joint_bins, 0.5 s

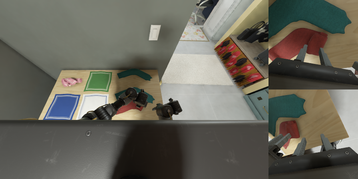R joints -12 -9 -6 113 72 -99 -46, 310 -187 862, 13 32 -94, -34 -87 -35, 50. L joints 19 -6 -49 77 -65 -87 90, 376 -45 846, 16 1 -99, -39 -92 -8, 41. Torso joints 935. Base. Head 0 62. Camera 116 0 1611, 47 0 -88, 0 -100 0

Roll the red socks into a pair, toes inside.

128 128 128 128 128 128 129 116 155 119 65 79 179 169 113 95 128 128 128 128 128 128
